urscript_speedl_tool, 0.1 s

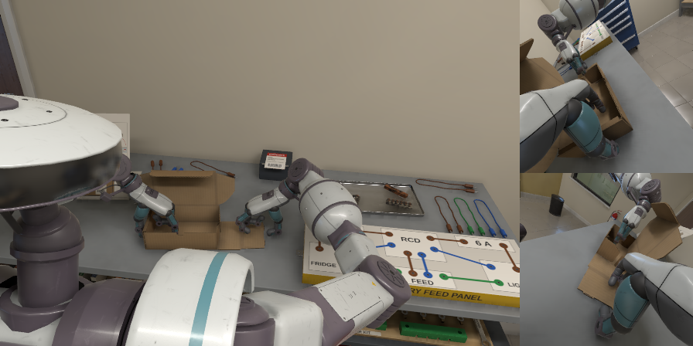R 17 848 1003, -10 100 0, -100 -10 -1, 31, tips 24 23 135, 24 94 137, 9 55 93. L -291 825 969, -5 100 0, -100 -5 -3, 48, tips 21 -11 153, 21 -105 155, 9 -54 93. Base. Camera 1711, 1 53 85, 100 -3 0

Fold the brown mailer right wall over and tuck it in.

speedl(in_tool([0.000, 0.035, 0.011, 0.00, 0.00, 0.00]), a=5) # right
rq_move(187) # right
set_thumb([0.000, 0.000, 0.000]) # right
set_index([0.000, 0.000, 0.000]) # right
set_middle([0.000, 0.000, 0.000]) # right
speedl(in_tool([0.000, 0.000, 0.000, 0.00, 0.00, 0.00]), a=5) # left
rq_move(137) # left
set_thumb([0.000, 0.000, 0.000]) # left
set_index([0.000, 0.000, 0.000]) # left
set_middle([0.000, 0.000, 0.000]) # left
set_base([0.000, 0.000, 0.00])
